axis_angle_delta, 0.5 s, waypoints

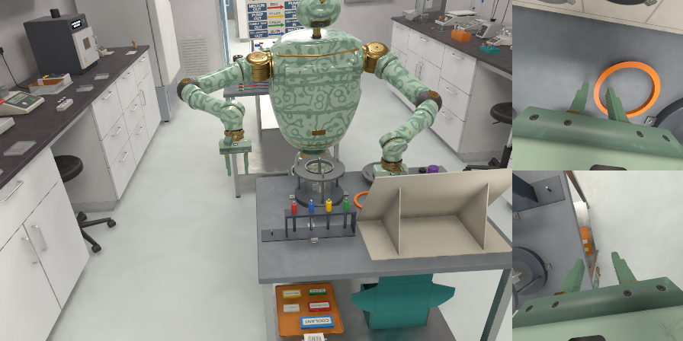R 480 -348 146, 20 0 -98, 0 -100 0, 50. L 533 182 27, 0 1 -100, -11 -99 -1, 32. Base. Camera 1685 -284 821, -87 0 -49, 4 100 -7

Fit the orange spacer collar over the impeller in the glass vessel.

right position: 0.0 0.0 0.0
left position: 0.0 0.0 -1.0; rotation: 0.46 0.81 0.36 0.1
base: 0.0 0.0 0.0
